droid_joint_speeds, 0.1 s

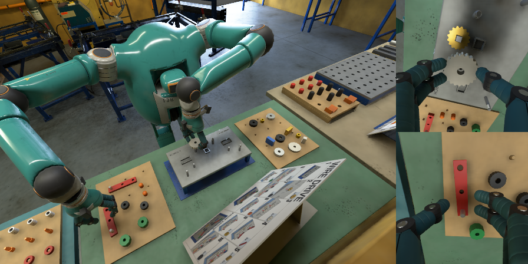R joints 86 81 -89 88 101 -74 -73, 477 -417 62, 0 0 -100, -10 99 0, 34, tips 0 -26 146, 12 25 146, -12 25 146. L joints 106 30 -84 93 -78 81 97, 403 -39 122, -1 0 -100, 97 24 -1, 40, tips 0 28 145, 12 -29 147, -12 -29 147. Torso joints 486. Base. Camera 809 -193 650, -62 26 -74, 46 89 -7

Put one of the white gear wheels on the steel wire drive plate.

[-0.01, 0.01, 0.00, 0.00, 0.00, 0.01, -0.01, 0.73, 0.000, 0.000, 0.000, 0.000, 0.000, 0.000, 0.000, 0.000, 0.000, 0.01, -0.04, 0.00, -0.02, 0.00, 0.00, 0.02, 0.80, 0.000, 0.000, 0.000, 0.000, 0.000, 0.000, 0.000, 0.000, 0.000, 0.000, 0.000, 0.000, 0.00]
